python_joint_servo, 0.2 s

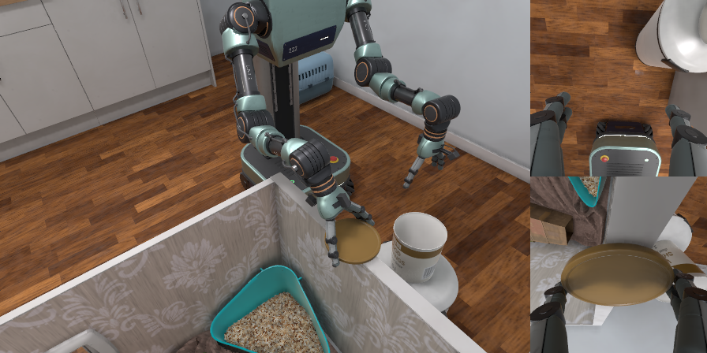R joints 36 18 74 27 -80 -110, 698 -337 583, 51 15 -85, -28 96 0, 126, tips 0 -78 144, 12 76 146, -12 73 146. L joints 43 -19 54 -14 -99 101, 609 64 510, 0 0 -100, 0 -100 0, 126, tips 0 75 145, 12 -74 147, -12 -74 147. Torso joints 380. Camera 1055 -756 1277, -65 36 -66, 55 83 -9
right.servo_j([0.627, 0.310, 1.293, 0.465, -1.404, -1.924])
right.gripper.move(0.126)
right.move_thumb(0.000, -0.078, 0.144)
right.move_index(0.012, 0.076, 0.146)
right.move_middle(-0.012, 0.073, 0.146)
left.servo_j([0.749, -0.335, 0.949, -0.247, -1.721, 1.766])
left.gripper.move(0.126)
left.move_thumb(0.000, 0.075, 0.145)
left.move_index(0.012, -0.074, 0.147)
left.move_middle(-0.012, -0.074, 0.147)
torso.move(0.380)

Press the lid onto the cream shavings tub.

right.servo_j([0.627, 0.310, 1.291, 0.465, -1.403, -1.924])
right.gripper.move(0.125)
right.move_thumb(0.000, -0.070, 0.146)
right.move_index(0.012, 0.070, 0.147)
right.move_middle(-0.012, 0.067, 0.148)
